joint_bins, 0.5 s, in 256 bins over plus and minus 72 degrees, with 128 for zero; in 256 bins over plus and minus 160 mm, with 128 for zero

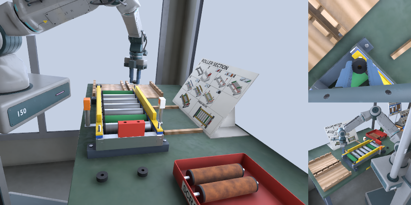R joints -14 59 58 94 -57 60 -163, 410 428 117, 0 1 -100, 96 -28 -1, 27. Torso joints 571. Base. Camera 601 -544 367, -7 94 -34, 99 11 9

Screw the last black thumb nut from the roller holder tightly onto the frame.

128 129 127 127 128 128 127 50 128 128 128 128
